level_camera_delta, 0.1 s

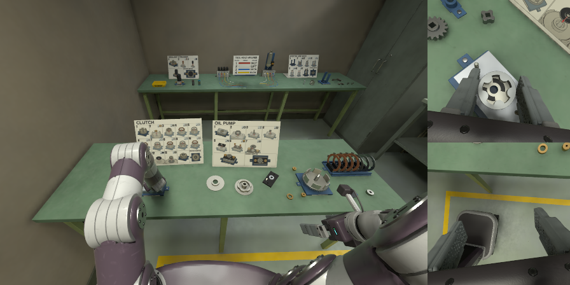R 335 532 212, -17 90 40, 96 5 28, 94. L -345 748 521, -44 73 52, 76 -1 65, 51. Base. Camera 1667, 0 66 75, 100 0 0

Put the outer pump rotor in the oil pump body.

L501503500500500500493 B500500500
